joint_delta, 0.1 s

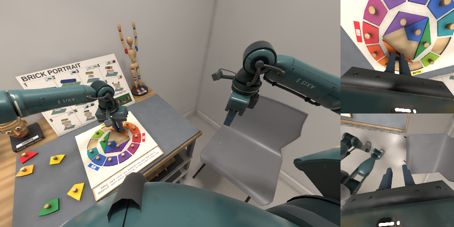R joints 62 69 -51 126 -90 106 9, 352 -291 205, 0 0 -100, 71 -70 -1, 28. L joints 90 24 -109 80 -87 71 -135, 521 121 66, 0 0 -100, 17 99 0, 11. Torso joints 402. Base. Camera 108 -20 532, 69 -17 -71, -24 -97 0

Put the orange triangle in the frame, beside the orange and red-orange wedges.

L499500500498500500499489
